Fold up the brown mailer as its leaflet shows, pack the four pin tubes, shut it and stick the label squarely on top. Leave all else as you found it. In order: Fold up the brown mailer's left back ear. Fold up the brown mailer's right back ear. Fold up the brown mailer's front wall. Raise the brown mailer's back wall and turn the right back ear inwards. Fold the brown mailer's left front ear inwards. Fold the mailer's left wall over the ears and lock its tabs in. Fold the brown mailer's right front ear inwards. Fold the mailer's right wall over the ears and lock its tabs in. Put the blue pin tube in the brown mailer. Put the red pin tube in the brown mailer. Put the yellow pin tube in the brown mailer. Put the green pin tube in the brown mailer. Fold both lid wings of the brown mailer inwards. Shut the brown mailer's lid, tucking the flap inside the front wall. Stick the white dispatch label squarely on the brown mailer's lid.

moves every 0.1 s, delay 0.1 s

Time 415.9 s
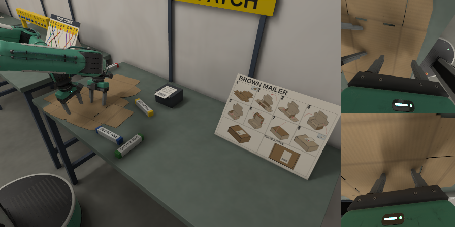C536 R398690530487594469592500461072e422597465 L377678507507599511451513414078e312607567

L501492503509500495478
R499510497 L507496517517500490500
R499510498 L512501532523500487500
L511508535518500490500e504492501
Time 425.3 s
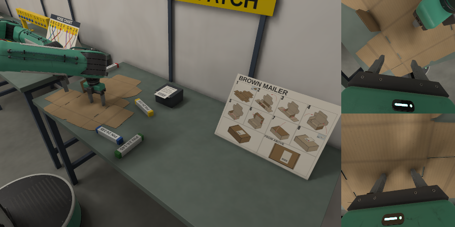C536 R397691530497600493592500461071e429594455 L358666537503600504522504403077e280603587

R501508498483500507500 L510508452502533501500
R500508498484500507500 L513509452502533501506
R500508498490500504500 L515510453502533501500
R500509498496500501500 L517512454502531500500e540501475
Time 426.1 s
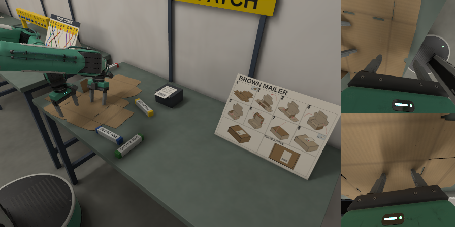C536 R397690531486594468592500461072e421597466 L373680500504600507450508414090e311608567

L500521500
L499514501
L500511501
L500510500
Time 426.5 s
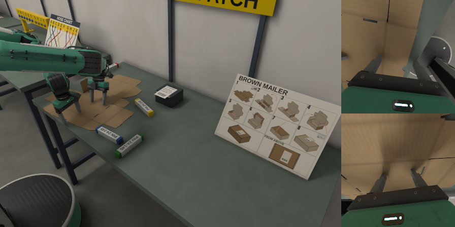C536 R397690531486594468592500461072e421597466 L374688499505600507450509414090e312613563

L500506500
L500505501
hold
hold
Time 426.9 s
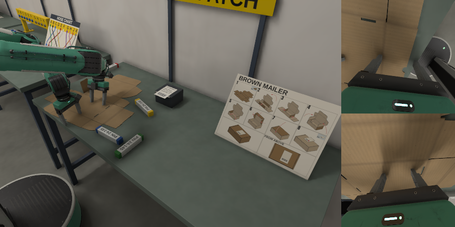C536 R397690531486594468592500461072e421597466 L374690499504600506450507414090e312614563

L504504508501500499500
R499509498 L507504515
R498509497 L509503518502500498500
R498509496 L508503517
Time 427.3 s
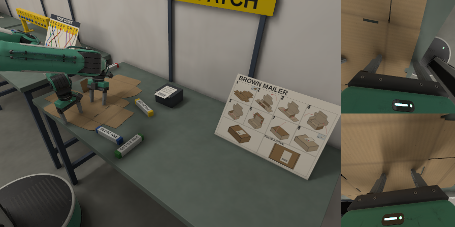C536 R397690531487594469592500461072e421597466 L375690501503600505449506414091e311613563

hold
R497509495 L503502508
hold
hold
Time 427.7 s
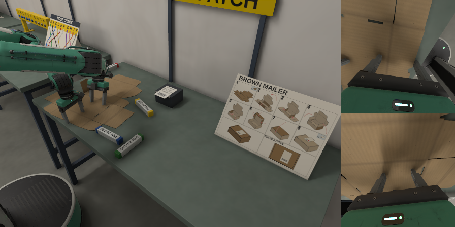C536 R397690531487594469592500461072e421597466 L376690503503600504449505414092e311613564

L503500508
L503499508
L503496508
L503494508
R497509495 L503491507
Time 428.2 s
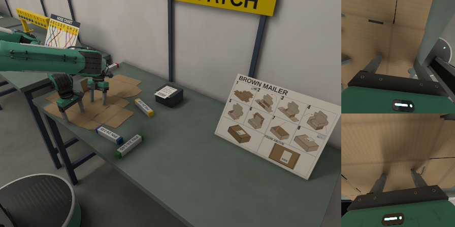C536 R398690531487594470592500461072e421597466 L376689503504600505449506414092e311613565

L503489508
L504487509
R497509495 L504485509503500499500e504487505
L505482511505499498500
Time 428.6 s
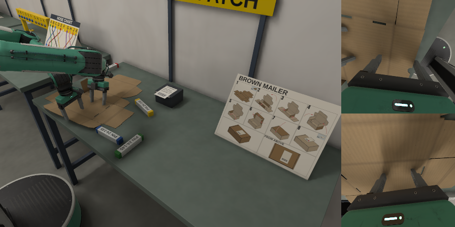C536 R398690531487594470592500461072e421597466 L376685504504600505449506414092e311611566

R498509496 L506481511506499497486
L503484505505500497500
R498509497 L501486502505500497474
L500489501506500496500
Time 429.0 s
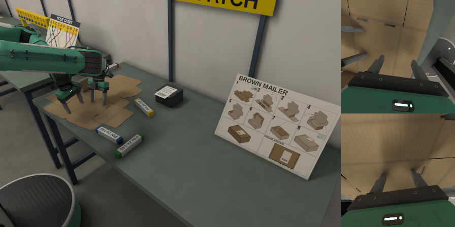C536 R398690531487594469592500461072e421597466 L378677507508599512450515415068e313606567

R499509498 L501491503508500494478
L506496517517500490500
L512501531524500486500
R499509498 L512508535518500489500e504492501
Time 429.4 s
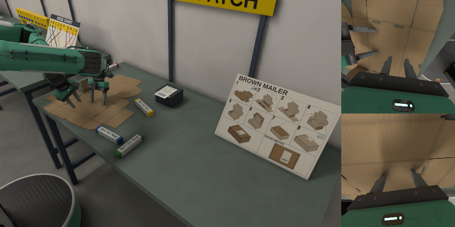C536 R398690531486594469592500461072e421597466 L380675512519593532453537420035e315602567

L509513531508500494500
L504510520503500498500
L498500507500500500500
L484481503493500505500
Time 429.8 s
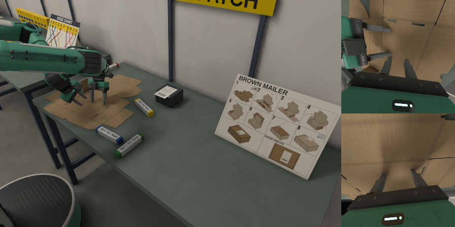C536 R398690531486594468592500461072e421597466 L383678523526586543456550426035e315601568

L471466506487498508506
L473470511486489503500
R499508498 L484483514488478498507e475500518
R501500498e501497501 L492492515490471496500e480506511
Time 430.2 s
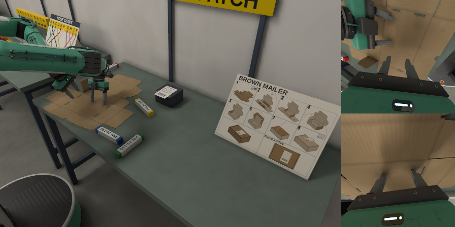C536 R398690531486594468592500461072e421597466 L373667526518594530463535414048e306597577

R505491496e505491498 L495496516492469495507
R517480494e510487492 L496498517492469494500
R528474493502501499509e514484486 L498499516493469493507
R542481495510504497500e519486475 L499502515493469494500
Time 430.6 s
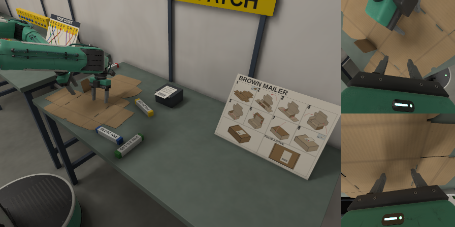C536 R403685530487594469592500461072e424594464 L371666534514596525509524403062e297600581

R553491500518507496510e521490464 L502506515492469494505
R559498503522508495500 L507511515492469493500
R555503505522508494500 L510515514493469493505
R533513503514505496500 L512517513493469494500
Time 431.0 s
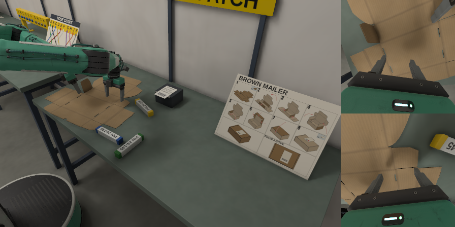C536 R426682530491599495588506452090e433589450 L373669540513597520554510417072e290607581

R510521501 L512519511493472494500
R499520501 L509528507495483496500
R498513501 L506535503498494498500e502514490
R499510500 L504531501
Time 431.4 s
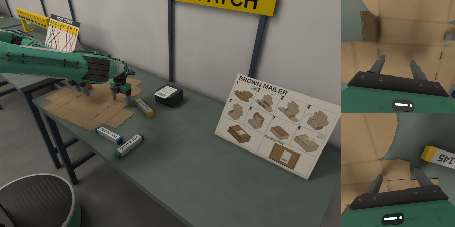C536 R432689531493600503587508450090e433593445 L378681544513598516579500439072e288616577

R499509499 L501522499
R498507499 L500516499
L500513500
L500508500
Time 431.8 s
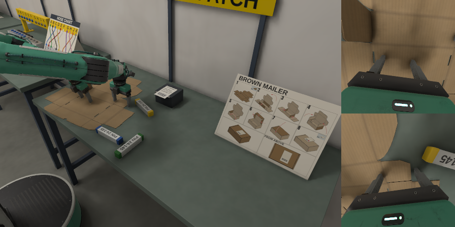C536 R432691531495600503587506450090e432594446 L379689544513598517579500439073e289620574

hold
R499507499501501502500
hold
hold
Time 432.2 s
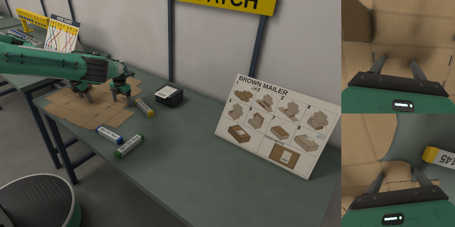C536 R432691531495600503586506450090e432595446 L379689544512598517579501439073e289620573

R494505501501502502500 L500509499
R489503504501503502500e498502504 L501510498
R486503506501502503500e498500505
R487502506e497504504 L502510497
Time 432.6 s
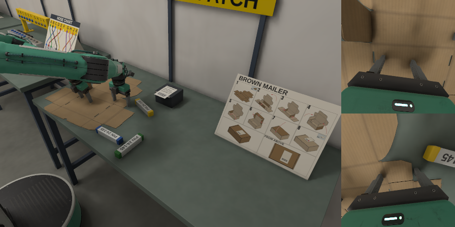C536 R430691532496600503585505448091e432594447 L379689544512598517579501439073e289620573

R490500504e498504501
R491498503e499502500
R492496503
R492493503
